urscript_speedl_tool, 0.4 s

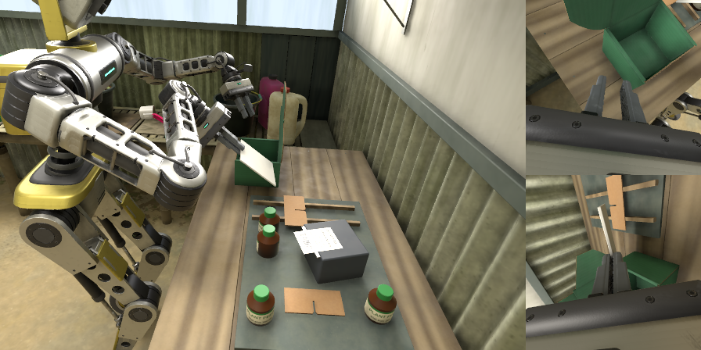R -44 401 793, 77 64 -1, -64 77 -7, 3. L -30 429 1123, 46 74 -49, -73 0 -68, 22. Base. Camera 581, 3 52 85, 100 -5 0

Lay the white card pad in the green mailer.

speedl(in_tool([-0.037, -0.004, -0.049, -0.01, 0.00, -0.01]), a=5) # right
rq_move(255) # right
speedl(in_tool([0.000, 0.000, 0.001, 0.00, 0.00, 0.00]), a=5) # left
rq_move(204) # left
set_base([0.000, 0.000, 0.000])
